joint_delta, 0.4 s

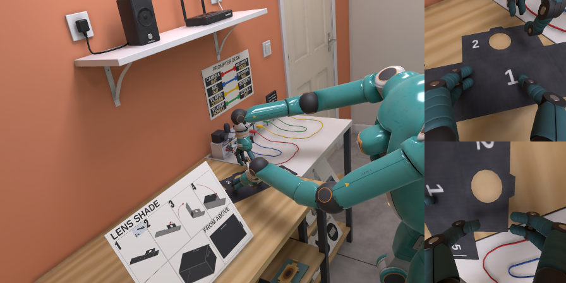R joints 74 42 -46 48 -109 91 -112, 609 -296 29, -3 6 -100, 61 -79 -6, 46, tips 0 -32 130, 12 31 131, -12 31 131. L joints 67 7 -39 57 -126 51 -117, 605 -154 21, 34 -63 -69, -91 -40 -8, 79, tips 0 49 145, 12 -47 147, -12 -47 146. Torso joints 470. Base. Camera 389 1122 808, 22 -89 -40, -97 -17 -17

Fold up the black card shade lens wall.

R505500501497500501498501t500500500i500500500m500500500 L503495499479505498489501t500500500i500500500m500500501 T498 B500500500
